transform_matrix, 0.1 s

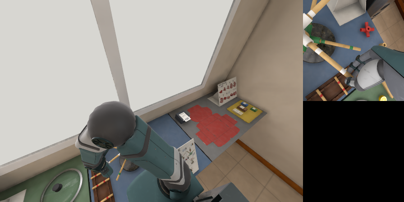R 323 290 238, 60 20 -77, -75 -20 -63, 7, tips 15 36 124, 24 58 125, 6 58 125. Base. Camera 13 133 966, 65 -35 -67, -48 -88 0
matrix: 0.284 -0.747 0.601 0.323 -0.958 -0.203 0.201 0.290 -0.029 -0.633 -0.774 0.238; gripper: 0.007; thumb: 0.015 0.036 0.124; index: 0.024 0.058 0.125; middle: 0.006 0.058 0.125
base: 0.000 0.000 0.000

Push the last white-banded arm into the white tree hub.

matrix: 0.279 -0.747 0.604 0.327 -0.960 -0.195 0.202 0.279 -0.033 -0.636 -0.771 0.237; gripper: 0.000; thumb: 0.016 0.044 0.121; index: 0.023 0.054 0.123; middle: 0.006 0.054 0.123
